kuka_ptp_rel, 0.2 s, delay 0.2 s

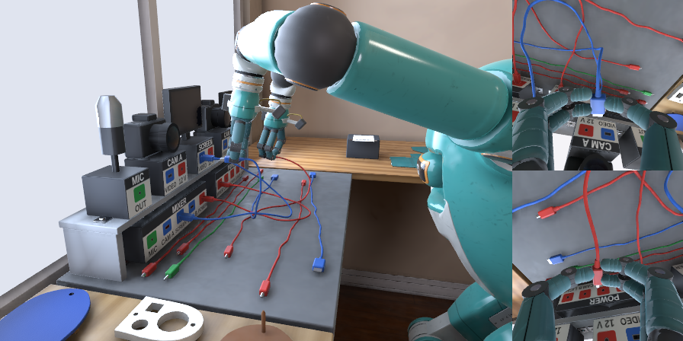R joints 131 67 -92 105 97 -79 -12, 545 -164 95, 17 -3 -99, 23 97 1, 7, tips 0 -13 129, 12 12 130, -12 11 130. L joints 131 61 -81 99 98 -90 -10, 553 127 157, 19 4 -98, -25 97 -1, 14, tips 0 17 129, 12 -15 130, -12 -14 131. Torso joints 357. Base. Camera 308 833 346, 26 -93 -27, -96 -27 -1

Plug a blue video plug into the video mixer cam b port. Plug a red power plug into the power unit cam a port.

R: PTP_REL {A1 -1.28, A2 -2.19, A3 0.59, A4 -2.71, A5 -0.30, A6 0.89, A7 -5.78}
R: GRIP(0.0)
L: PTP_REL {A1 -2.52, A2 -1.70, A3 0.09, A4 -1.27, A5 -1.86, A6 2.37, A7 -5.60}
L: GRIP(0.3)
